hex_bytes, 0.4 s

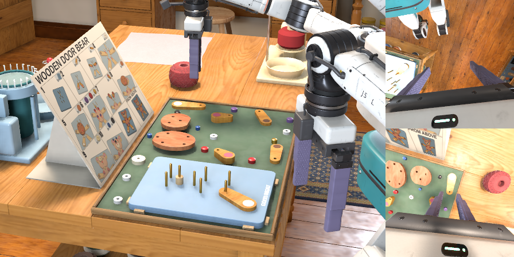R 13 676 1693, 0 100 0, 13 0 99, 42. L 208 581 886, 0 100 0, 21 0 -98, 128. Camera 1601, 0 45 89, 100 -1 0

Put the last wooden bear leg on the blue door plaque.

7FF802B177F482581AAC0800800800800800800000
